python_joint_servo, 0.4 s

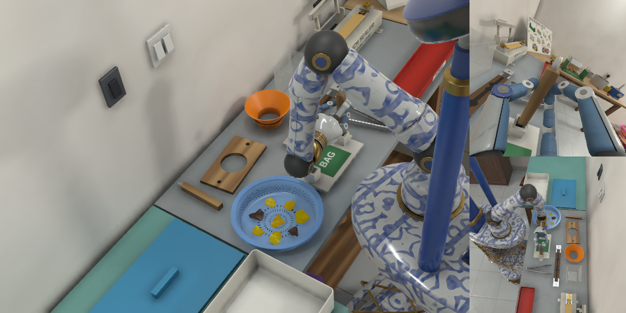R joints -23 45 14 131 104 -98 89, 402 -50 157, 31 -95 -5, -95 -31 -3, 12, tips 0 -25 147, 9 6 143, -4 6 146. Torso joints 490. Base. Camera -501 877 1330, 59 -36 -72, -62 -77 -12
arm.servo_j([-0.394, 0.783, 0.241, 2.289, 1.813, -1.706, 1.556])
arm.gripper.move(0.012)
arm.move_thumb(0.000, -0.025, 0.147)
arm.move_index(0.009, 0.006, 0.143)
arm.move_middle(-0.004, 0.006, 0.146)
torso.move(0.490)
base.move(0.000, 0.000, 0.000)

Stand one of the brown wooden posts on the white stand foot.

arm.servo_j([-0.398, 0.810, 0.237, 2.292, 1.803, -1.691, 1.595])
arm.gripper.move(0.000)
arm.move_thumb(0.000, -0.009, 0.140)
arm.move_index(0.004, -0.002, 0.139)
arm.move_middle(0.001, -0.009, 0.140)
